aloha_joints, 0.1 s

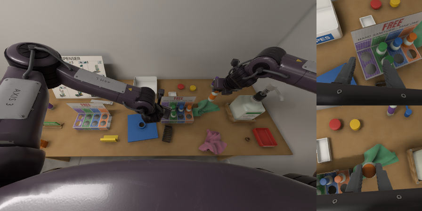R joints 104 69 -111 112 -62 -18 -46, 530 -321 241, 44 -4 -90, -8 -100 0, 24. L joints 93 18 -118 115 -46 -47 -29, 458 -32 175, 60 -26 -76, -41 -91 -1, 50. Torso joints 824. Base. Head 0 57. Camera 125 -2 721, 54 0 -84, 0 -100 0
[1.618, 0.322, -2.054, 2.015, -0.804, -0.816, -0.508, 0.46, 1.810, 1.210, -1.939, 1.955, -1.077, -0.310, -0.810, 0.22, 0.824, 0.000, 0.000, 0.000, 0.001, 1.001]

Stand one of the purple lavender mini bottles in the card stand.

[1.653, 0.461, -2.084, 2.075, -0.789, -0.827, -0.516, 0.46, 1.786, 1.173, -1.927, 2.075, -1.094, -0.363, -0.725, 0.17, 0.825, 0.000, 0.000, 0.000, 0.000, 1.001]
